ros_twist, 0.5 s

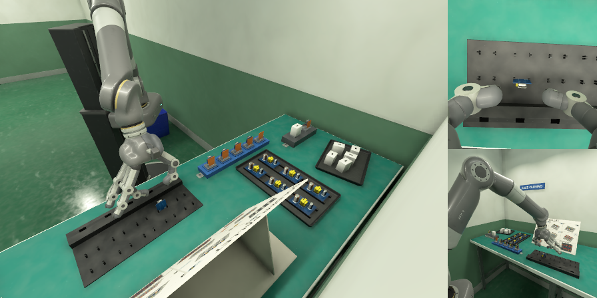R 327 -574 98, 19 -25 -95, -74 -67 2, 47, tips 0 -36 158, 30 120 161, 0 34 160, -30 125 157. Base. Camera 530 -987 564, 0 80 -61, 100 0 0

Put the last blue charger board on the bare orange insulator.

twist: {linear: {x: -0.007, y: -0.006, z: -0.070}, angular: {x: 0.00, y: 0.01, z: 0.01}}
gripper: {position: 0.047}
thumb: {thumb_x: 0.000, thumb_y: 0.000, thumb_z: 0.000}
index: {index_x: 0.000, index_y: -0.003, index_z: 0.002}
middle: {middle_x: 0.000, middle_y: 0.000, middle_z: 0.000}
ring: {ring_x: 0.000, ring_y: 0.000, ring_z: 0.000}
cmd_vel: {linear: {x: 0.000, y: 0.000}, angular: {z: 0.000}}
